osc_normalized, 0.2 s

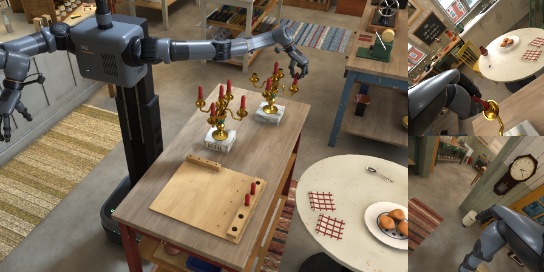R 607 -26 423, 0 0 -100, 100 0 0, 96, tips 17 -13 122, 29 106 123, 6 107 125, -18 107 121. L -345 792 290, -3 -2 -100, -4 -100 2, 10, tips 17 -32 124, 24 -58 125, 6 -60 124, -14 -43 57. Base. Camera 1306 944 1205, -72 -28 -63, -36 93 0

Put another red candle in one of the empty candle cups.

[0.000, 0.000, 0.000, 0.000, 0.000, 0.000, -1.00, 0.000, 0.000, 0.000, 0.000, 0.000, 0.000, 0.000, 0.000, 0.000, 0.000, 0.000, 0.000, 0.007, -0.003, 0.006, 0.000, 0.000, 0.000, 1.00, -0.004, 0.068, 0.019, 0.006, -0.031, 0.008, 0.000, -0.030, 0.012, 0.000, 0.000, 0.000, 0.000, 0.000, 0.000]
